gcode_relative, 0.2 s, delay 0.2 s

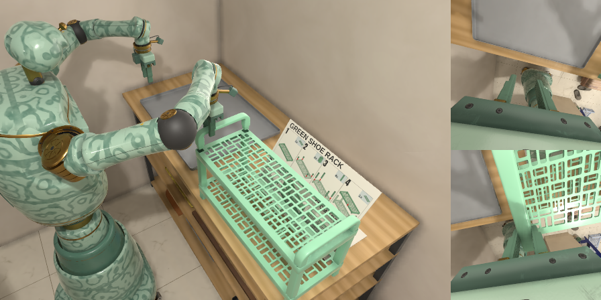R 491 -213 1100, -1 -1 -100, 1 -100 1, 24. L 467 257 1078, -1 0 -100, 1 -100 0, 40. Base. Camera 68 -988 1825, 39 62 -68, 84 -54 -1

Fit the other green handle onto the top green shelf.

T1 G91 G1 X-0.1 Y0.1 Z-4.9 A-0.2 B-0.2 C0.0 S14.2
